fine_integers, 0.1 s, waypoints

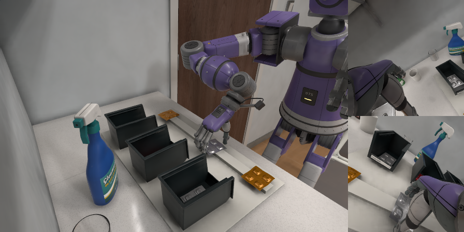R 441 -121 33, 0 0 -100, 98 -20 0, 80, tips 15 -1 124, 21 93 126, 4 94 126, -12 95 121. L 543 183 363, 0 0 -100, -100 0 0, 96, tips 15 12 123, 21 -106 124, 4 -106 125, -13 -107 122. Base. Camera 926 232 492, -56 -65 -51, -76 65 0
44053,-12133,3332,24335,19865,-5,7973,1515,-113,12441,2107,9323,12563,371,9397,12550,-1225,9550,12143,54309,18340,36321,22198,-22217,39,9600,1506,1202,12308,2107,-10566,12423,400,-10620,12530,-1252,-10691,12154,0,0,0

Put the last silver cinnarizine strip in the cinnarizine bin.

44020,-12107,2726,24330,19874,8,6970,1515,375,12440,2107,8981,12562,368,8955,12549,-1225,9063,12143,54224,18317,36372,22216,-22206,6,9600,1506,1202,12308,2107,-10566,12423,400,-10620,12530,-1252,-10691,12154,1,21,1
